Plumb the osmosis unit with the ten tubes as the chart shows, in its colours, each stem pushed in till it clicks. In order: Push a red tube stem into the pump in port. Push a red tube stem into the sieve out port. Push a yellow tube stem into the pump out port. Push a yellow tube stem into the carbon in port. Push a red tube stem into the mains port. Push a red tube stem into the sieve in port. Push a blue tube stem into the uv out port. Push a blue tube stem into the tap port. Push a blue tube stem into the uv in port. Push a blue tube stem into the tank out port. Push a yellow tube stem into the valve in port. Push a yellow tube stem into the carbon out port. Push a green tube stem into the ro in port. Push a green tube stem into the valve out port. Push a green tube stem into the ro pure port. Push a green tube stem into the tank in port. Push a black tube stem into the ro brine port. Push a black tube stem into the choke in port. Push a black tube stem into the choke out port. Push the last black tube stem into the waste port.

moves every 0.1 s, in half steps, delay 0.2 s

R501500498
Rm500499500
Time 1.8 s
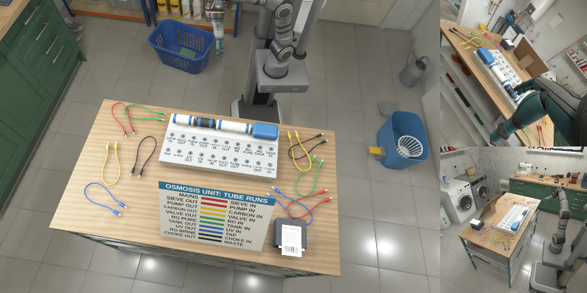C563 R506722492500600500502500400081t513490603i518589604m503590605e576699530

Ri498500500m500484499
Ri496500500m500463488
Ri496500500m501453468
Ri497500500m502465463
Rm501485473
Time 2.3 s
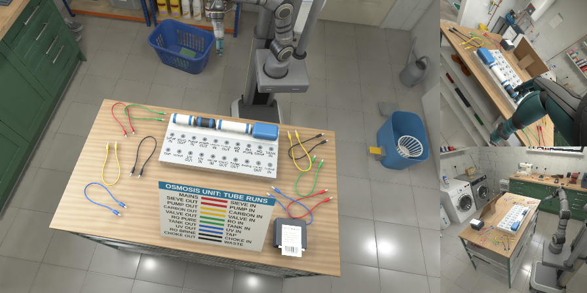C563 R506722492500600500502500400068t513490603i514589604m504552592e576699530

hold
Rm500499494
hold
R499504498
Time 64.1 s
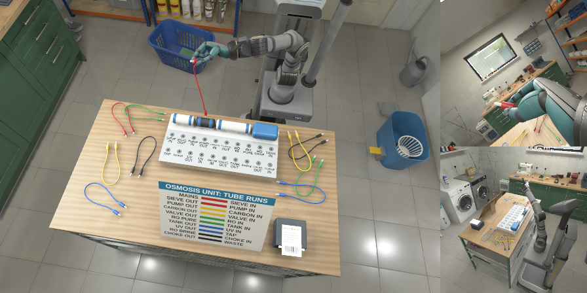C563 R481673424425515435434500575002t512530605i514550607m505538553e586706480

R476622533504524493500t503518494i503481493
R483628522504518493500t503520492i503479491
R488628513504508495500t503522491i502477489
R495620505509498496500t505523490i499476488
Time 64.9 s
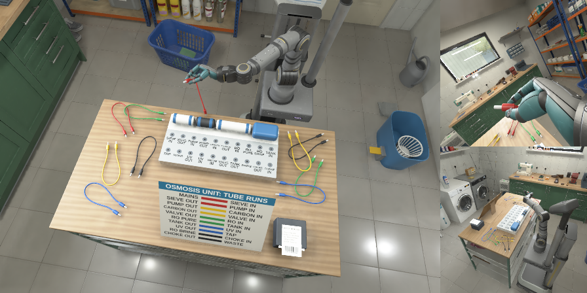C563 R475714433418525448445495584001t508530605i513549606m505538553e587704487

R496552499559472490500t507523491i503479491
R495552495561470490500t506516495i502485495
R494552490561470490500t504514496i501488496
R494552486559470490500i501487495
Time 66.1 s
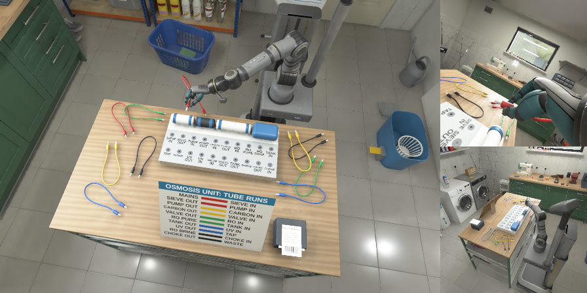C563 R471744427452584475412452509002t514529605i514550607m505538553e583707476

R478536454559470490500t501516494i503484494
R478538454559470490500t500514495i502486495
R479540457559470490500
R480542459559470490500
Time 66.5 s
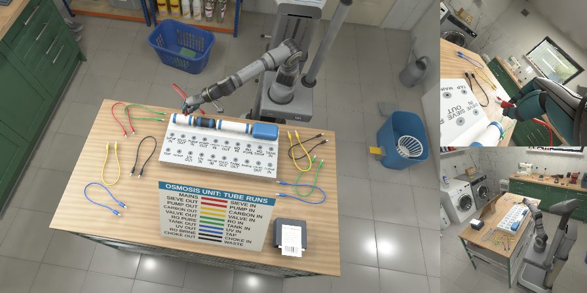C563 R468751420460591500411461477002t513529605i513550606m505538553e575712469

R482546462559470490500
R483550464559470492500
R488552470559470492500
R492556477547476495500
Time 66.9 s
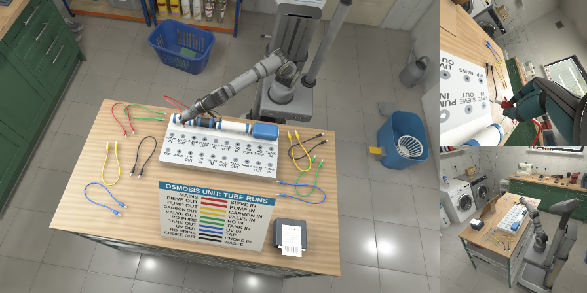C563 R465759413463589526416480450003t513529605i513550606m505538553e566719461

R496558486535482495500
R496554493t500514495
R499546498
R500530500
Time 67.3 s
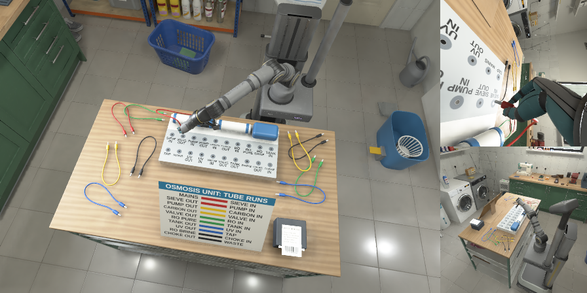C563 R463768410461581544424499435003t513529605i513550606m505538553e561726457

R500514500500500500500
R500502500
hold
hold
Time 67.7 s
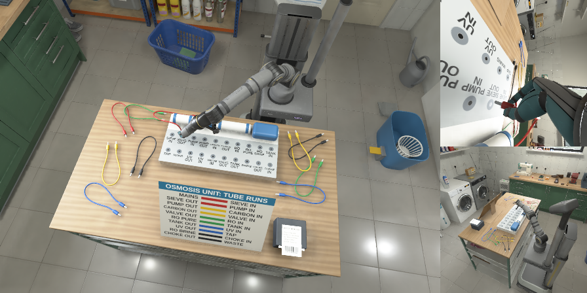C563 R463773410461580545424500435003t512529605i513550606m505538553e561726456

hold
hold
hold
hold
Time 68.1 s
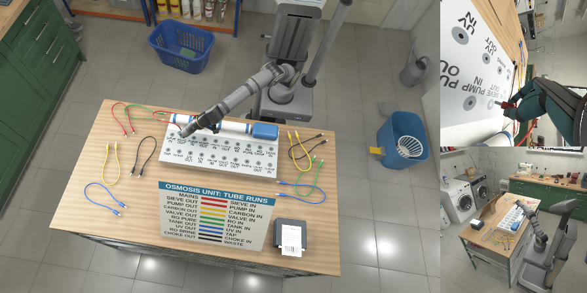C563 R463774410461580545424500435003t512529605i513550606m505538553e561726456

R502498501
hold
hold
hold
hold
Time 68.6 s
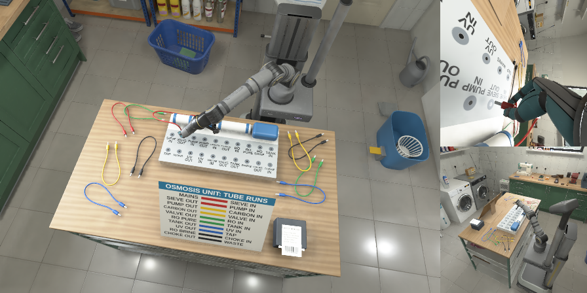C563 R463773410461580545424500435003t511529605i513550606m505538553e561726456

hold
R498502499
R496510505t500513496
R493520510
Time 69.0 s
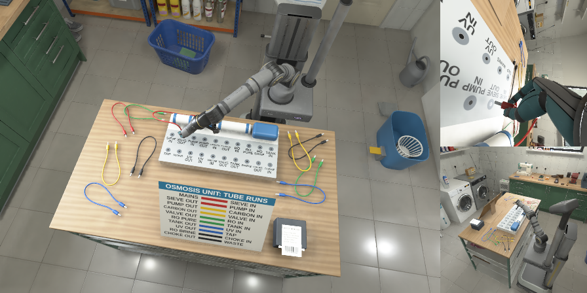C563 R463773410461580545424500435003t511529605i513550606m505538553e561726456

R492518512
R492512506
R495506503
R496504501
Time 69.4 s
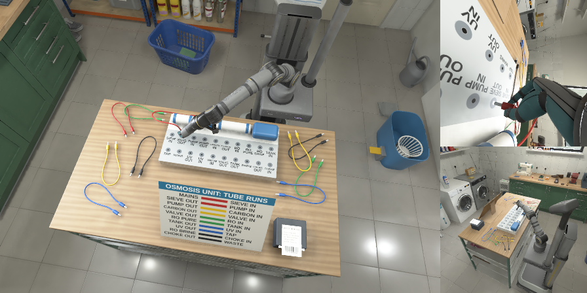C563 R462776412461580545424500435003t510529605i513550606m505538553e561726456

R496504501
R493506502
R491506502
R494506500
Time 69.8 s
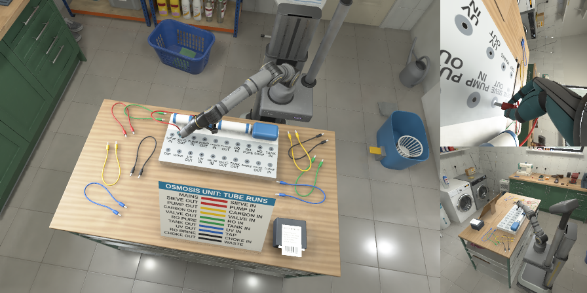C563 R461777412461580545424500435003t510529605i513549606m505538553e560727456

R501502496t503514496
R506500493
R509498492
R509500492
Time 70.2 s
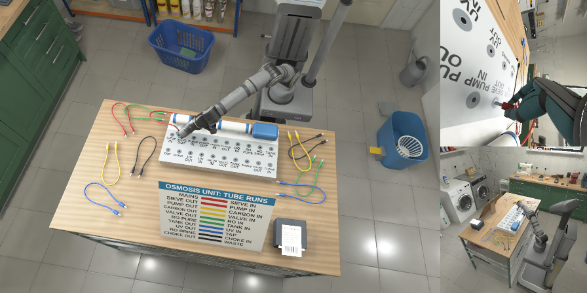C563 R461778412461580545424500435003t510529605i513550606m505538553e560728456

R512500489t503515495i503485495
R513502489t503517494i503483493
R510502494t504519493i503480492
R503504503t505521492i504478490
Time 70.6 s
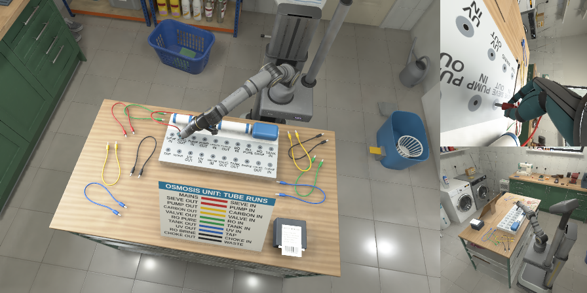C563 R462778411461580545424500435002t510530605i513550606m505538553e561727455

R496504507t506522491i502476489
R491504508t508522490i499476488
R496500501t509516495i501483493
R501500496t509510498i501491497
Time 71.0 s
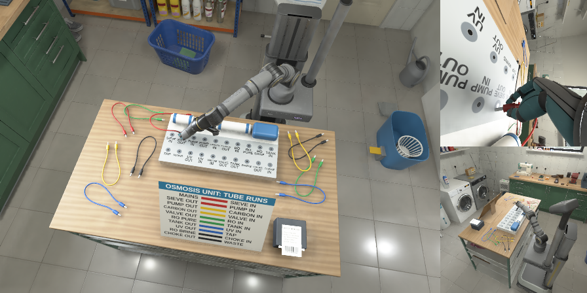C563 R462778411461580545424500435000t505533603i515546605m505538553e561727455

hold
Rt509511497
Rt506512496i501490496
hold
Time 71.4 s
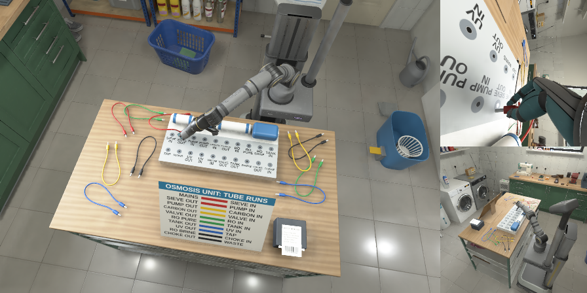C563 R462778411461580545424500435000t507530604i515546606m505538553e561727455

hold
hold
hold
hold
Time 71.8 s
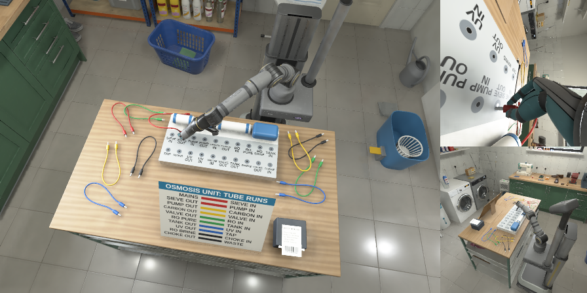C563 R462778411461580545424500435000t507530604i514547606m505538553e561727455

Rt504513496
hold
hold
hold
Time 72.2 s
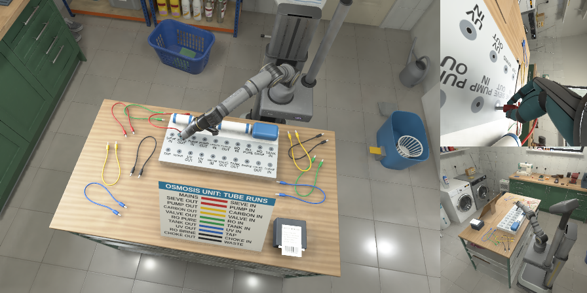C563 R462778411461580545424500435001t506529604i514548606m505538553e561727455

hold
hold
hold
hold
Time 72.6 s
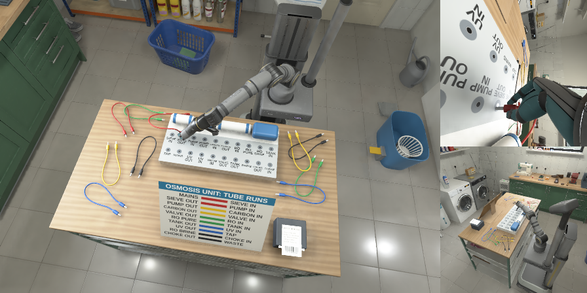C563 R462778411461580545424500435001t505529604i514548606m505538553e561727455

hold
Rt505512497i502487495
hold
R500494500
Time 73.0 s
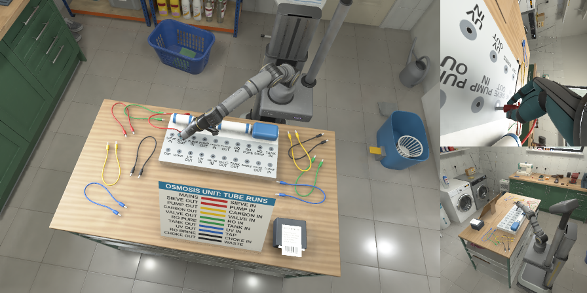C563 R462778411461580545424500435001t505529604i514548606m505538553e561727455

R502488501
R502480499
R505474497
R504478499
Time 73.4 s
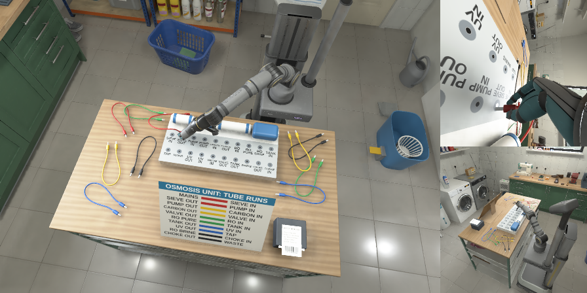C563 R462777411461580545424500435001t505529604i515547606m505538553e561727455

hold
Rt504513496
hold
hold
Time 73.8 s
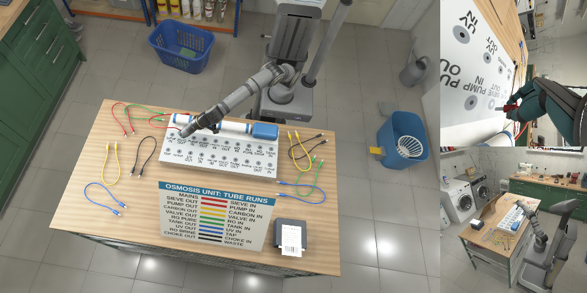C563 R463774411461580545424500435001t505529604i515547606m505538553e561726456

hold
hold
hold
hold
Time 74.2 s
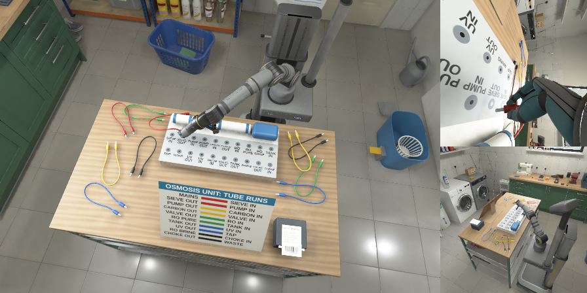C563 R463774411461580545424500435000t503530604i515547606m505538553e561726456

hold
hold
hold
Rt507512497
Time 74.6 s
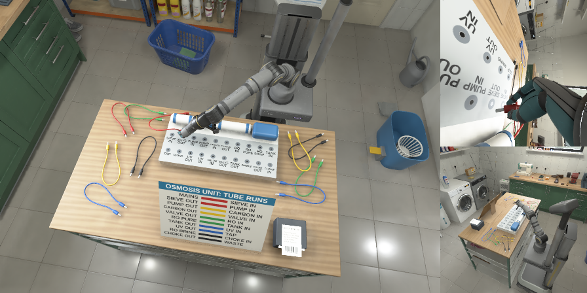C563 R463774411461580545424500435000t503530604i515547606m505538553e561726456

hold
hold
hold
hold
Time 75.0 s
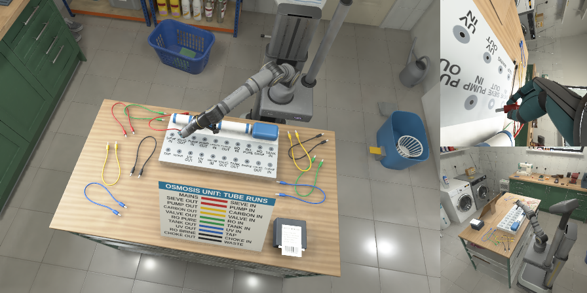C563 R463774411461580545424500435000t504530604i515547606m505538553e561726456

hold
hold
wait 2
R504498501493500509500
R507498504484500518500
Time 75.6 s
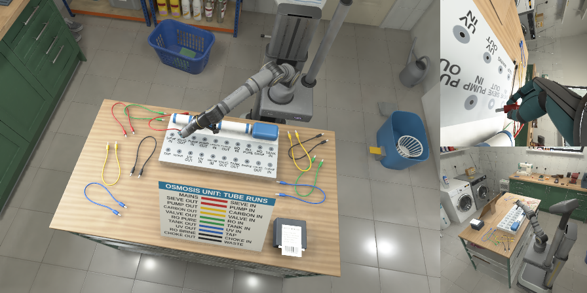C563 R463774411461580545424500435000t504530604i515547606m505538553e561726456

R510496507478498525500
R510498507478498525500
R507498506485500517500
hold
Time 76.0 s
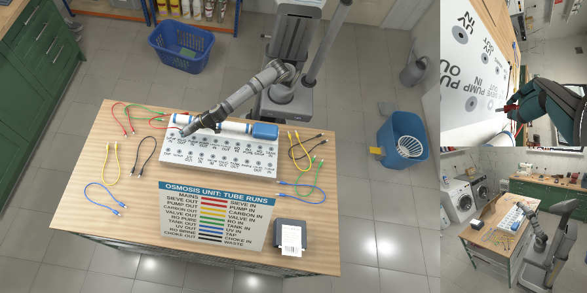C563 R464774411451579536426483435000t504530604i515547606m505538553e568722456

hold
R500500500
hold
hold
hold
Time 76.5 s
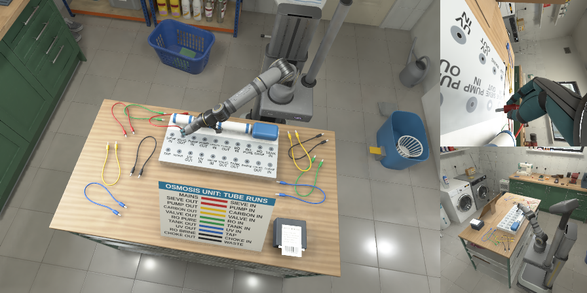C563 R464774412448579534426479436000t504530604i515547606m505538553e571721456

R501510490t508512497
R501520482
R501520482
R499512489
R497504497
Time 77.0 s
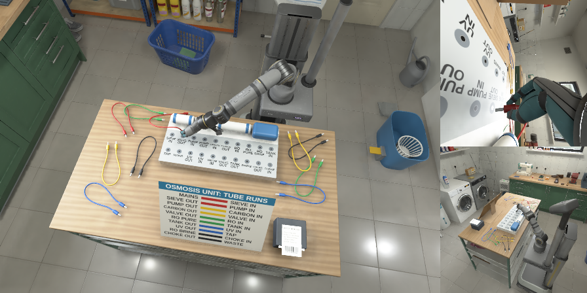C563 R465776409449579534426479436000t504530604i515547606m505538553e570723454

R496504501
R494506500
R494506500
R494506500
